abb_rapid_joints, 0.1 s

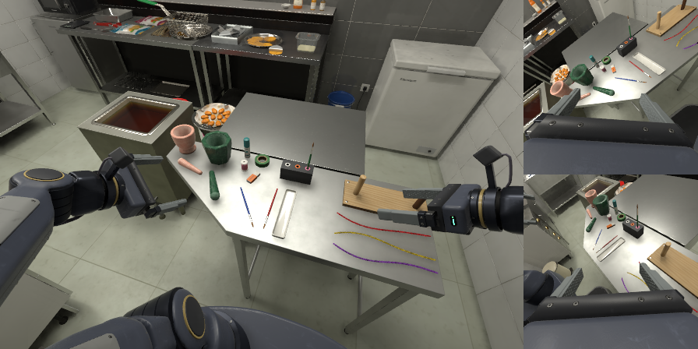R joints 10 -4 1 113 35 59 102, 401 -162 1146, 33 70 -63, 81 -56 -20, 105. L joints 38 -31 -9 129 41 52 59, 314 336 1138, 77 -24 -59, -54 -73 -41, 110. Torso joints 529. Camera 46 24 1542, 65 20 -74, 30 -95 0
T_ROB_R: MoveAbsJ [9.6,-4.1,1.2,113.3,34.8,58.8,102.5], vmax, fine, tool0;
T_ROB_R: g_MoveTo 104.5;
T_ROB_L: MoveAbsJ [37.6,-30.7,-9.0,129.1,40.6,51.6,58.7], vmax, fine, tool0;
T_ROB_L: g_MoveTo 110.0;
Set_torso [529.3];

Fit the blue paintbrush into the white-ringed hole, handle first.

T_ROB_R: MoveAbsJ [6.1,2.0,5.0,113.1,33.0,53.1,103.5], vmax, fine, tool0;
T_ROB_R: g_MoveTo 70.6;
